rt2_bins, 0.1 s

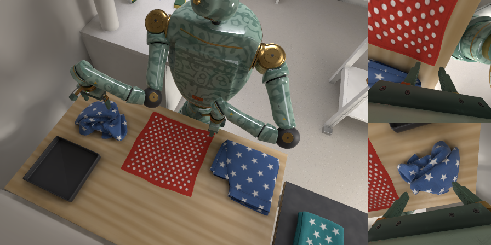R 382 -423 175, 0 0 -100, 0 -100 0, 110. L 239 125 67, -1 0 -100, -99 -11 1, 46. Base. Camera 827 155 1090, -48 -15 -86, -38 92 5

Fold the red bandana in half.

0 128 128 128 128 128 128 0 127 128 123 128 128 123 148 128 128 128
